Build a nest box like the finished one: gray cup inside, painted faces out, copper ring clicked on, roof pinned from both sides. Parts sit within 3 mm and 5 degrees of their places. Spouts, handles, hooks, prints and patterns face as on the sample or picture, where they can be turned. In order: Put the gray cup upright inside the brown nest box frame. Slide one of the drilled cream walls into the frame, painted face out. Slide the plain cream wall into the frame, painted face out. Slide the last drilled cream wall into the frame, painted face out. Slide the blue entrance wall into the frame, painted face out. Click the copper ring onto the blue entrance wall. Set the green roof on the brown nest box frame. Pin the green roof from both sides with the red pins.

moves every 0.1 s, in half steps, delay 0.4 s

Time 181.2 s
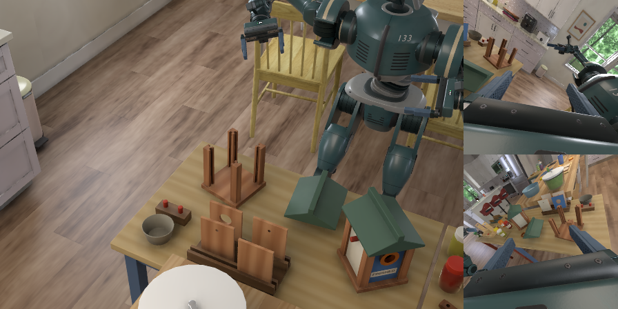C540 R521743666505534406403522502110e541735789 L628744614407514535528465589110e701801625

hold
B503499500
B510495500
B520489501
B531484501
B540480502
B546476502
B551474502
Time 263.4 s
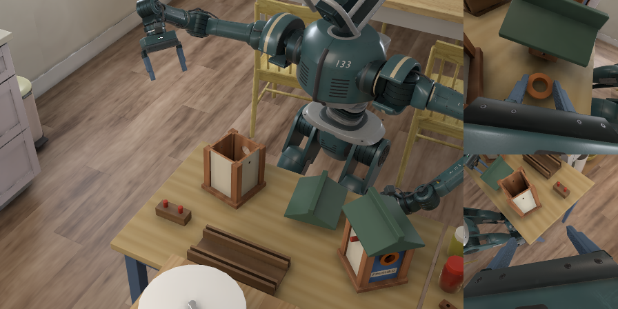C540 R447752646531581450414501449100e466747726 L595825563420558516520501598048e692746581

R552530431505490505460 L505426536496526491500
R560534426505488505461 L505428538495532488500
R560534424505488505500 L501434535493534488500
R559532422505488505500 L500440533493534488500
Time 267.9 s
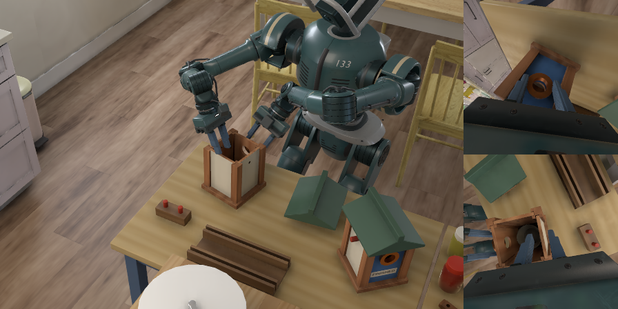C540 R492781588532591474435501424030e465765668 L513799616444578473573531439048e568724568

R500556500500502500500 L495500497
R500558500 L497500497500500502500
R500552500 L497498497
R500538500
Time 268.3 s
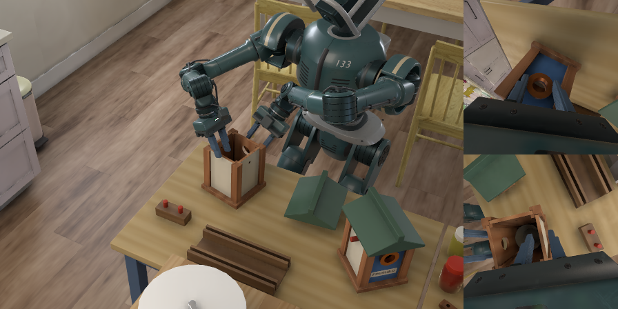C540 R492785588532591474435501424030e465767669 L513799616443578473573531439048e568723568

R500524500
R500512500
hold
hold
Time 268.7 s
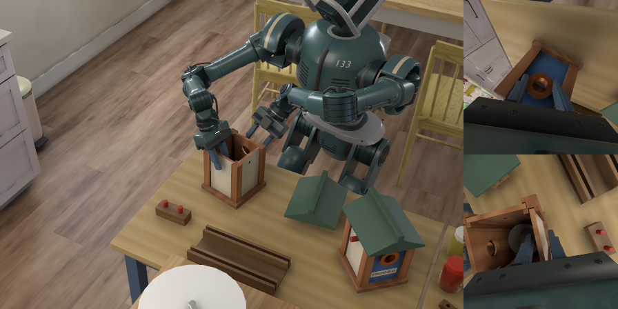C540 R492797588532591474435501424030e466772672 L512799615443577472572532439048e568724568

R500500500500500500470
hold
hold
hold
hold
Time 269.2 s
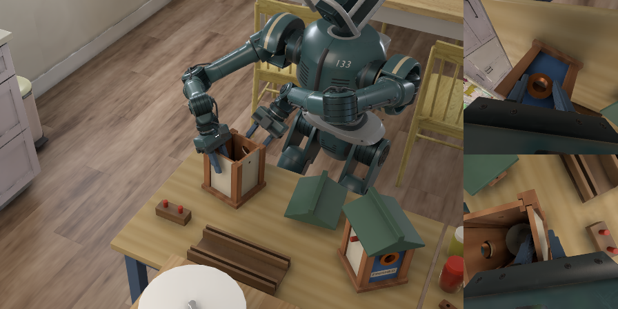C540 R492800588532591474435501424030e467773673 L512799615443577472572532439048e569723568

hold
hold
hold
L499500498
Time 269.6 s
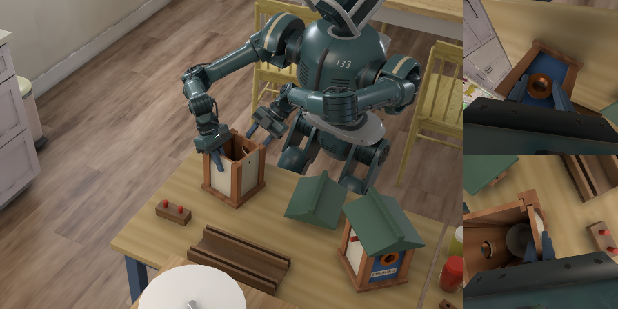C540 R492800588532591474435501424007e467773673 L512799615443577472572532439048e569723568

L497502495498500501500
L495502495
L495500495
L495500495
L495500495
R501500502 L496500493
R503500505 L494500490
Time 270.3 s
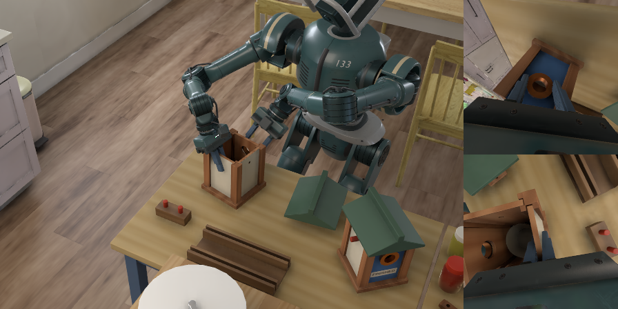C540 R492800588532591474435501424007e467773673 L511799614442577472572532438048e568724568

R506500510 L492500490
R510500511 L491500487498498500500
R513502514 L488500483
R517502515 L484500480
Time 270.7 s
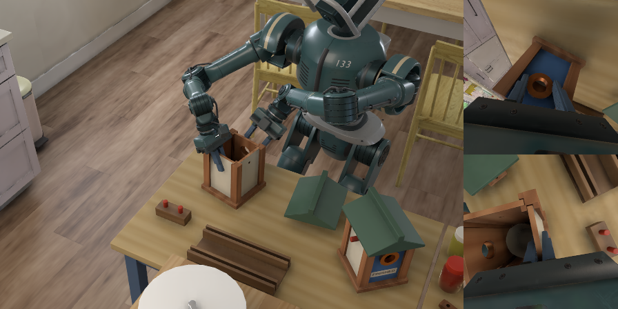C540 R492800588532591474435501424007e467773673 L510799613442577472572532438048e569723567

R517504515 L483502477
R517504515
hold
hold
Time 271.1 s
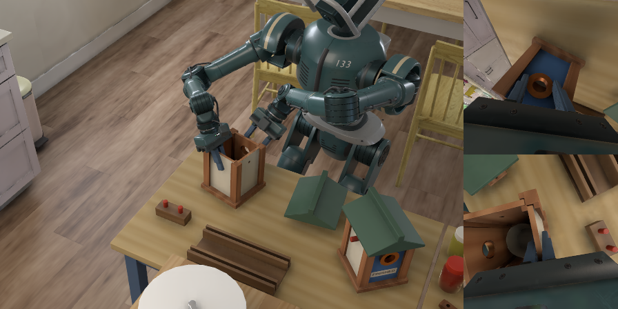C540 R492799589531591473434499425007e466773674 L510799613443578473572531437048e569723567

R509502506 L488502481
R501500502 L491500487
R501498502 L496500493
R503498505502498499515 L502500500498496501515
hold
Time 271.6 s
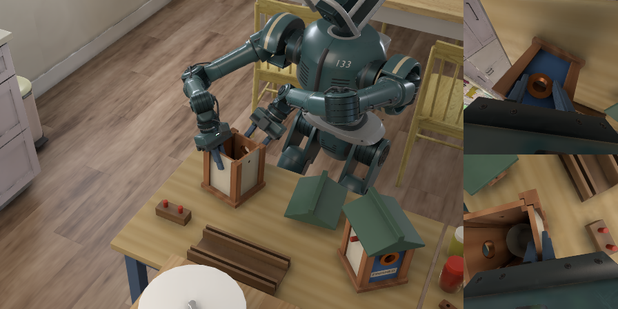C540 R492799589530591472434499425007e466773675 L510799613443578474571531437048e570723567

hold
hold
hold
hold
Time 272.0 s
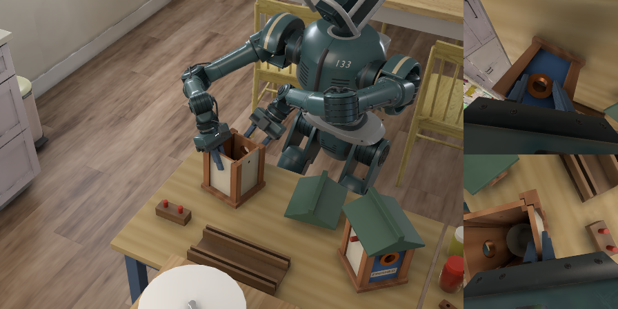C540 R492799589531591474435501424010e466773674 L510799613443577472572531438051e569723567

hold
hold
L502500500
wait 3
L516496516
R500496500 L534488527500498500500
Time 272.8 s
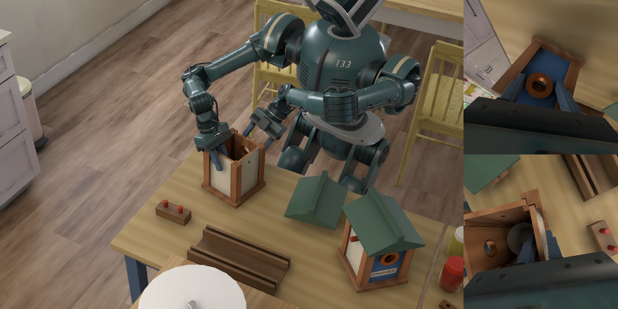C540 R492799589532591474435501424022e466773674 L510799613443577471572531438063e569723567

R500480500 L547462518502494500500
R500462500 L556436498506488500500
R500446500 L557422471511480497500
R504436499500502500524 L553420451516474496500
R517444496500508500500 L550426438517472496500
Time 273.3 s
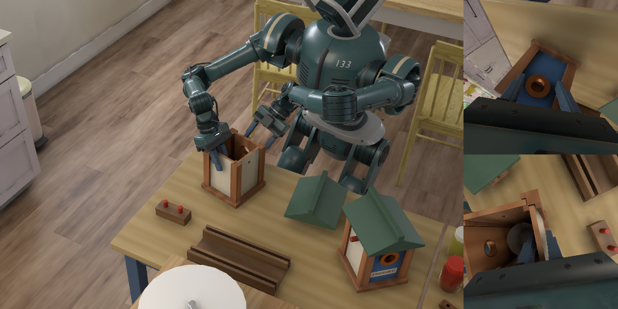C540 R492799589532591474435501424022e466773674 L514798616443577471573531439063e568723568

R535460490498518500500e505498479 L549432430519470497500
R553480484498526500500e510508476 L549438426521468499500
R567496480498532500500 L550442422521470499500
R574502477496534499500 L551450418521472499500e626502467
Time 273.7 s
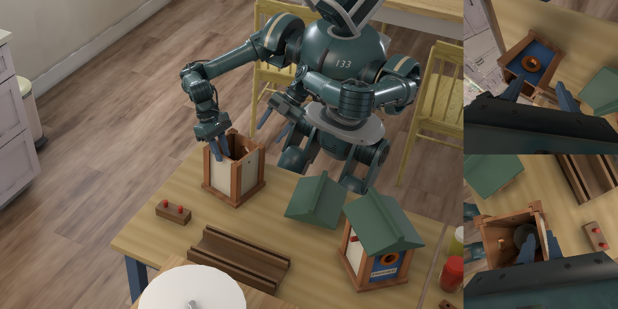C540 R492787589532591474435501424028e465768671 L526782611448580470581534452063e580714561

R576506478496536499500 L554460417521470499500
R573508479498536500500 L556468415521470499500
R573508479497534497500 L557476413522472501500
R573508479497534497500 L559486414524472504500
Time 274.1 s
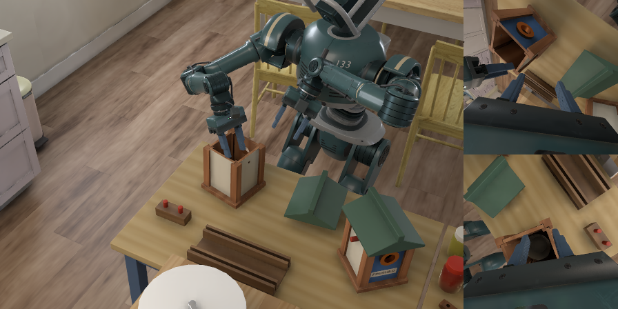C540 R503782586526591467422500438046e467768666 L537767595456585472589539478063e605712549

R571508481498536500500 L561496414524472504500
R571508481498536500500 L561504414524474504500
R573508479496534499500e546498441 L562514417524474504500e594540528
R573508479496534499500e541478442 L561524420524474504500e586538536
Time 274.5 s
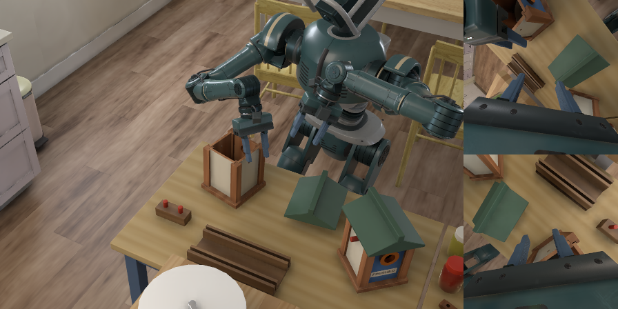C540 R520783581517590459408499461046e472771656 L550760576462590478591540505063e633717545

R571510481496536499500e540462440 L558530426521476505500
R571512481497536497500e542454440 L545530443517482504500
R571512481497534497500e552454441 L530522464512488503500
R568514482499534498500e557454444 L515512483506492501500
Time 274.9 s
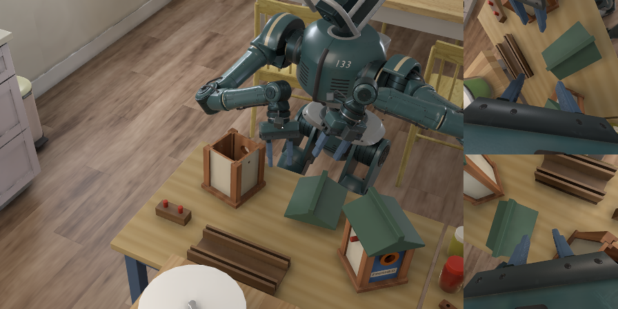C540 R538785575504589454401499490046e484770640 L566762554462592489585539534063e661729551

R564516485498532500500e558454451
R546518489498524500500e544460466
R527516492499516498500e528472480
R511508497499508498500e515488491
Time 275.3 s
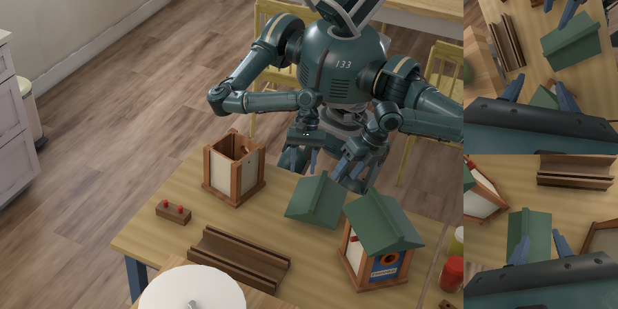C540 R554788571492587452401500517046e495759627 L575767543460592495579537549063e669734556

Re502496499
R500500500500500500500
R500500500
R500502500
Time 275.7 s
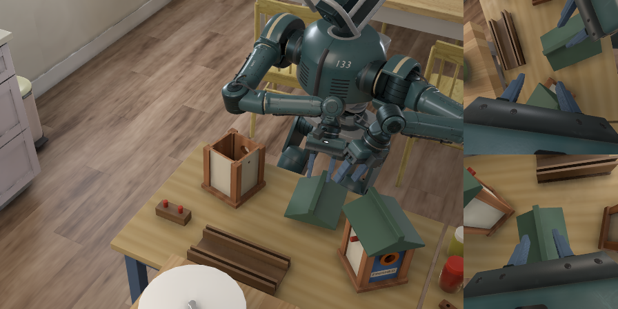C540 R563791569484587453405500533046e502753621 L575768543460592495579537550063e669734556

R502518500
R502536500
R502548500
R500554502
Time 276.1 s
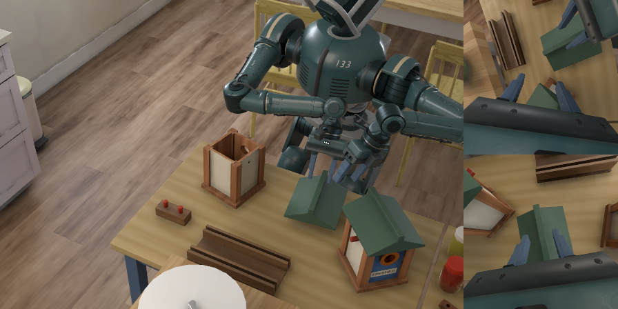C540 R563792569484587453406500534046e502753621 L575768543460592495579537550063e669734556

R500544500
R500530500
R500514500
hold
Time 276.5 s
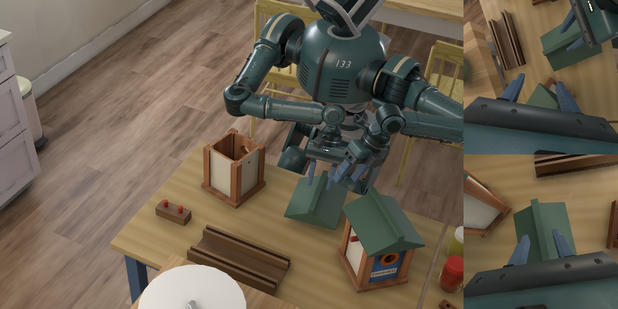C540 R564801569484587453406500534046e502758622 L575768543460592495579537550063e669734556

R500500500
R500500500500500500460
R500500500500500500460
R500500500500500500460
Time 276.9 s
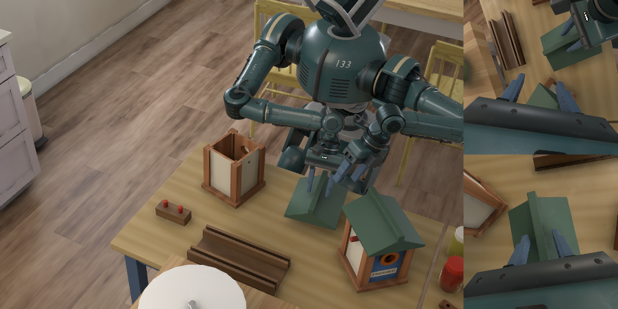C540 R564805569484587453406501533046e502760623 L575768543460592495579537550063e669734556

hold
hold
hold
hold
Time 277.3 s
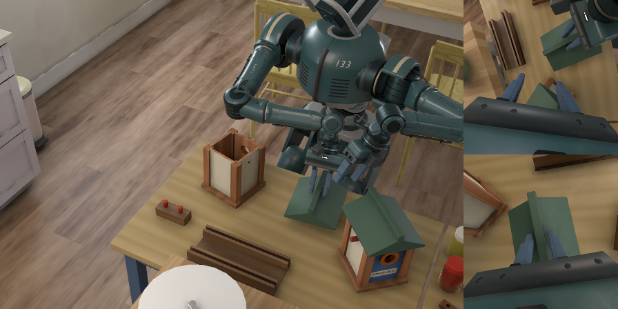C540 R564805569484587453406501533022e502760623 L575768543460592495579537550063e669734556

hold
R500480502
R497456503500502500500
R488428507500506500500
R478408515500510500500e484444496
R465406524500512500500e473412501
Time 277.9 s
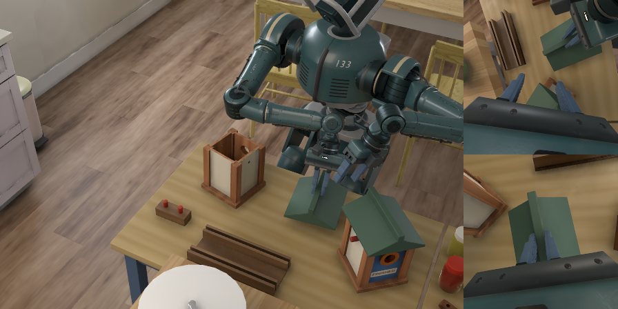C540 R564805569484587453406501533017e502760623 L575768543460592495579537550063e669734556

R456410528498512501500e462390513 Le500500500
R447414530498512501500e456396526
R442420533500514500500e453406538
R435428535500514500500e451424546
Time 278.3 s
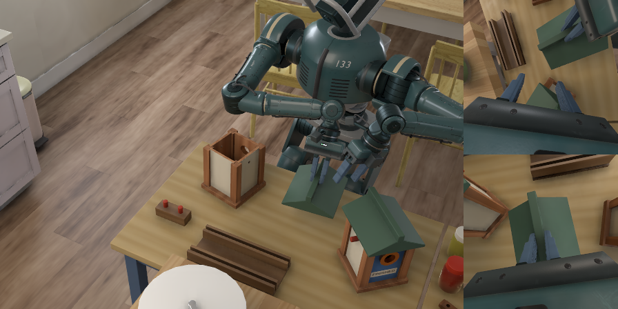C540 R561792571482587455407500538017e500752622 L575768543460592495579537550063e669734556

R429432536500514500500e449428557
R423438536500512500500e447444563
R419444537498512501500e447450571
R414454538498514501500e449454580
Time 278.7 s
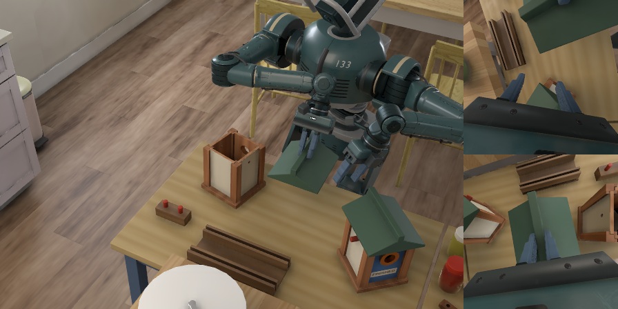C540 R550773577478587456411500546017e491730627 L575768543460592495579537550063e669734556

R412462538500514500500e449474580
R408472537500512500500e450498578
R407484534500512500500e451510579
R411502533500510500500e456520578
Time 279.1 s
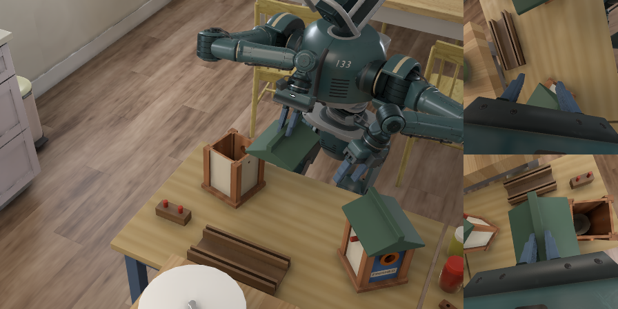C540 R530759586473587458417500555017e477715646 L575768543460592495579537550063e669734556

R420514530500508500500e464526571
R443524521e475528549
R468526511e487518528
R486516505500502502500
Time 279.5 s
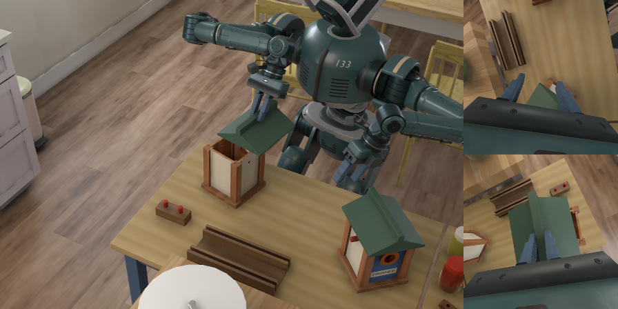C540 R512754594470587461422501562017e468716659 L575768543460592495579537550063e669734556

hold
hold
hold
R502498500
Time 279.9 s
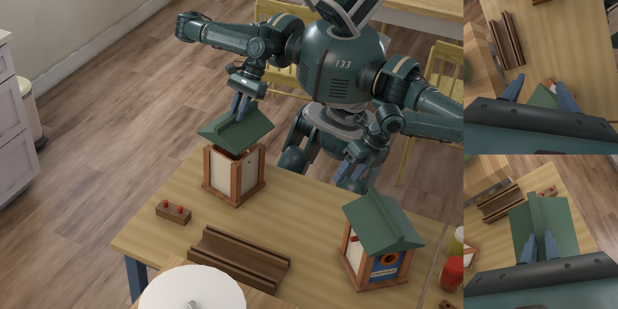C540 R499760598469587462424501565017e462721671 L575767543460592495579537550063e669734556

R502502499
R502506499
R500508498
R500506500
R502506500
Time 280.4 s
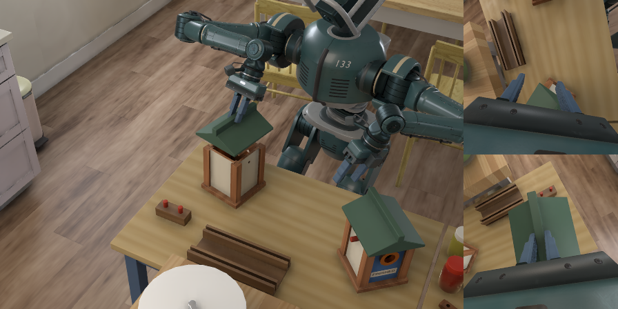C540 R499760599468587462424500565017e462722671 L575768543460592495579537550063e669734556

R502506500
R500506500
R500506502
R500506502
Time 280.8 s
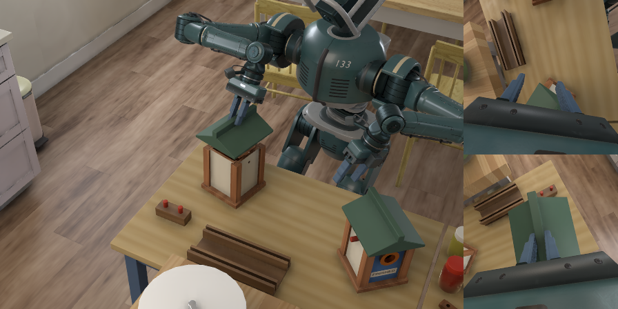C540 R499762598468587462424500565017e462723671 L575768543460592495579537550063e669734556

R500506500
R502506500
R502504500
hold
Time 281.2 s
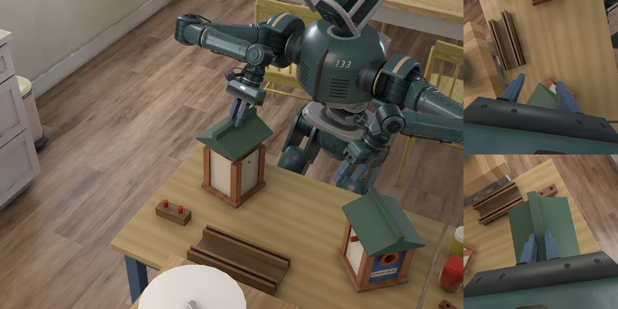C540 R499765598468587462424500565017e462724671 L575768543460592495579537550063e669734556

hold
hold
R500510500
R500526500
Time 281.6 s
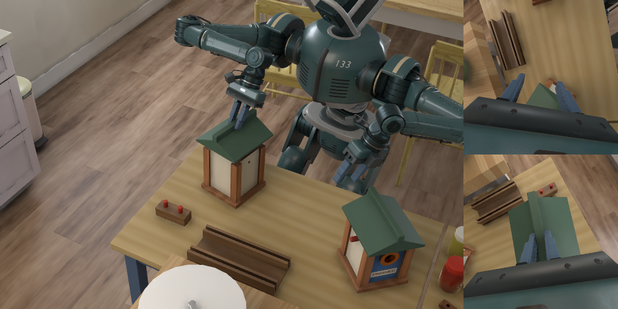C540 R499766598468587462424500565017e462725670 L575768543460592495579537550063e669734556

R500530502
R501524502502500499500
R501516502
R500510500
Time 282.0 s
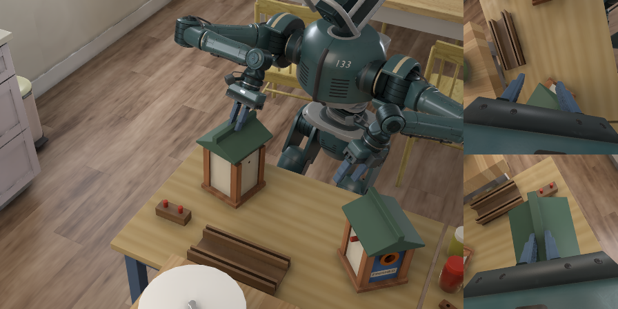C540 R499769598468587462424500565017e462725670 L575768543460592495579537550063e669734556

R500504500
hold
hold
R502502500500500500514
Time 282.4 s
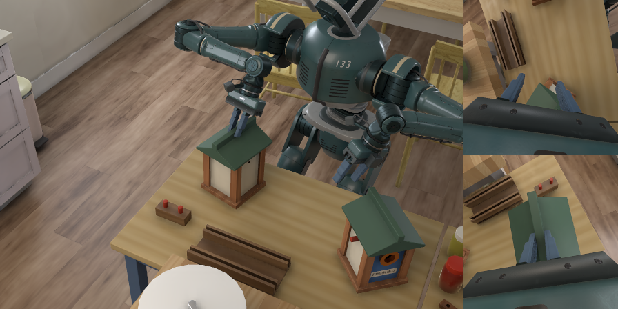C540 R499774598468587463424500565017e461728670 L575768543460592495579537550063e669734556

hold
hold
hold
hold
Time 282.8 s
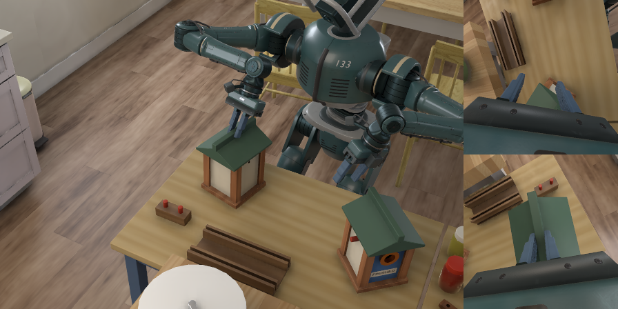C540 R499774598468587462424500565022e461729670 L575768543460592495579537550063e669734556

hold
R500480500
R496460499500500500507
R475454484500498500500
R451460465502496499500
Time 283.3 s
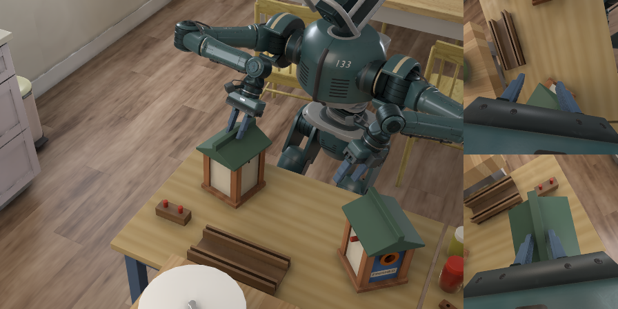C540 R499774598468587462424500565031e461729670 L575768543460592495579537550063e669734556

R434478451503490497500
R424500442501486496500e495510511
R419518443501482496500
R419530445500480498500
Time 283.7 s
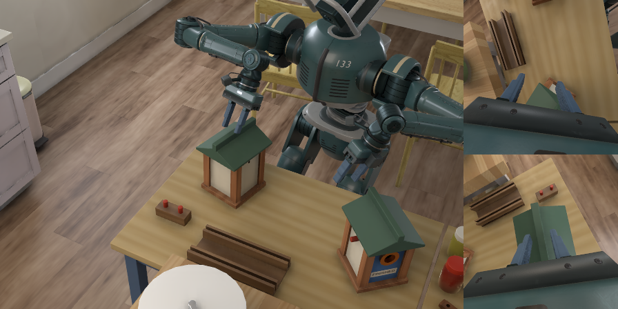C540 R495766596468587462424500565038e461726671 L575768543460592495579537550063e669734556

R420538447500478498500
R422544450498478500500
R425554454498478500500
R430562458498478500500
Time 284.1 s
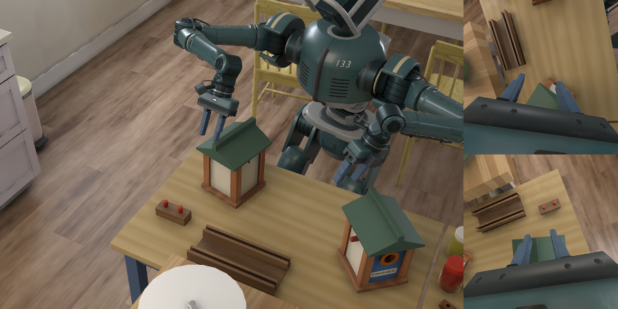C540 R478767583476589461417502555038e460728673 L575767543460592495579537550063e669734556

R435570463498480501500
R442578469497480503500
R454586476497480505500
R466588481495480505500
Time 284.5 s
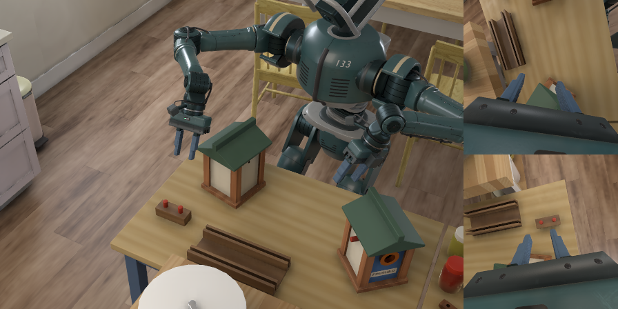C540 R461778573484589458409503541038e460735672 L575768543460592495579537550063e669734556

R480572489495484503500
R493550496497490503500
R499524498
R500508500
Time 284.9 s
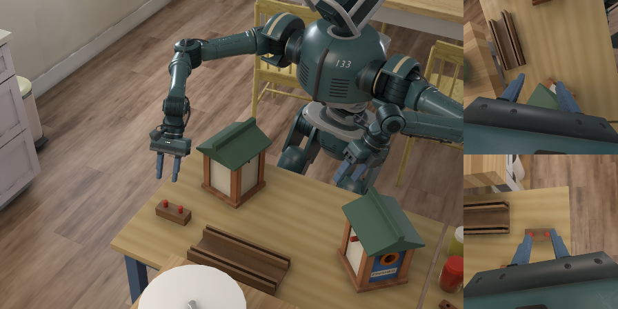C540 R449796567488588454404501526038e461744668 L575768543460592495579537550063e669734556

hold
hold
R500518500
R500536500500500498500e502508499
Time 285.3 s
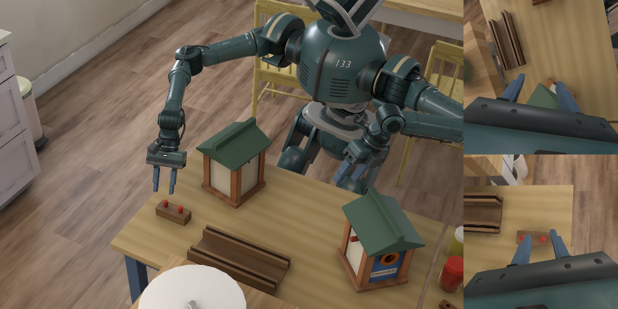C540 R447805566490587452402500520038e461750668 L575768543460592495579537550063e669734556

R500550500
R500552500
R500546500
R500528500
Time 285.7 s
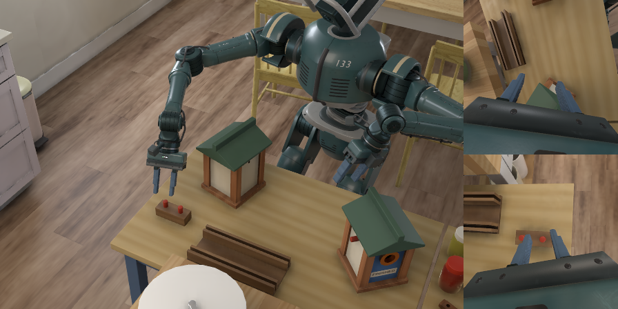C540 R447808566490587452402500520038e461751668 L575768543460592495579537550063e669734556

R500512500
R500504500
hold
R500500500500500500462
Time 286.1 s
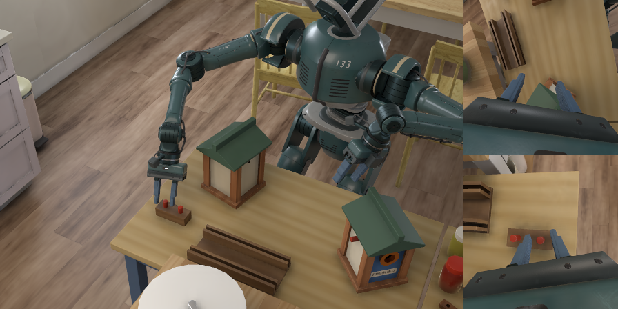C540 R447818566491587452402501520038e462755666 L575768543460592495579537550063e669734556

hold
hold
hold
hold
hold
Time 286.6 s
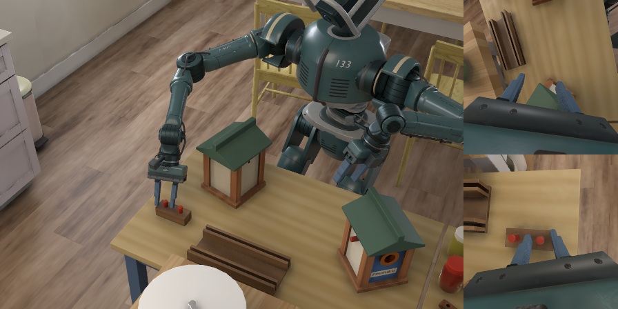C540 R447819566491587452402501520034e463755666 L575768543460592495579537550063e669734556

hold
hold
hold
hold
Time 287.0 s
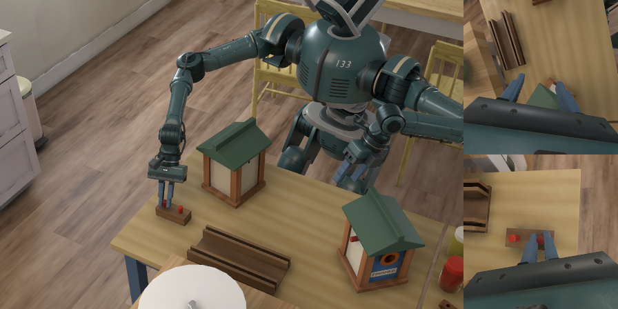C540 R447819566491587452402501520013e463755666 L575768543460592495579537550063e669734556

R498500501
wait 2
R498478501 L479500501503498503475
R500456502500502500500 L454500501507494504500
R500446506498504493500 L429506503509490504500
R503448513496506484500 L410514504513486505500
R506458524492510475500 L399520508515484506500
R510468535491512469500 L399522510515484508500e417492469
R513476540490512467500 L399522510515484508500e418492475
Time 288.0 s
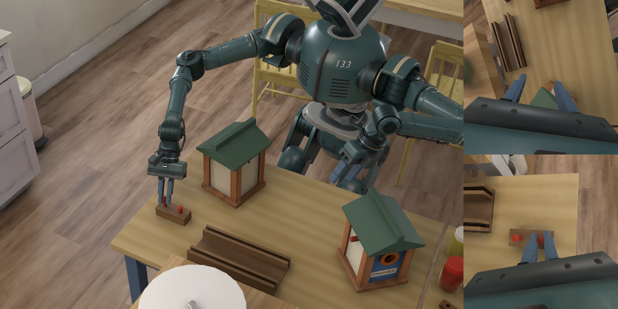C540 R447814566491587451402501520013e462753667 L570768543459591497577536552052e665733553

R515480541490514467500 L399522510516484508500
R516482543490514467500 L401524510516484510500
R518484544490512467500 L400526512514484510500
R518484544490512467500 L400526514515484508500
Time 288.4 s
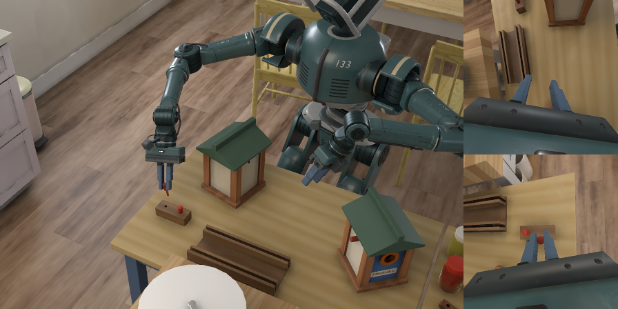C540 R448805572502585447406519527013e460752675 L549772545455590502569533564038e648732545

R518486544492514467500 L400526514515484508500
R520490542492514467500 L402526515515484508500
R522490543490514467500 L402528515515484508500
R522490543490514467500 L402528515515484508500
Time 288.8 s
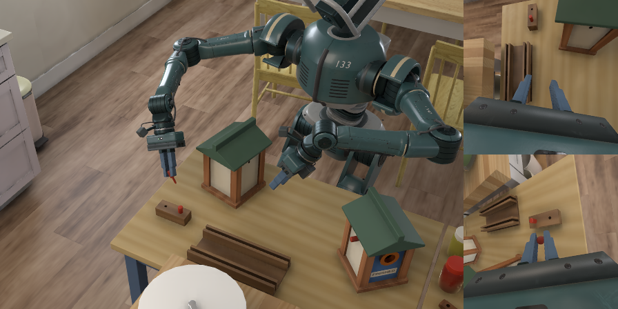C540 R452801581516578439417544534013e458753688 L526777547450586507559529576038e629733542

R523490541490512467500 L403530517515484508500
R525492541490512467500 L403532519516484510500e419520525
R525494541490514467500 L403532519516482510500e422526532
R527494540489514468500 L404534519515482508500e418532539
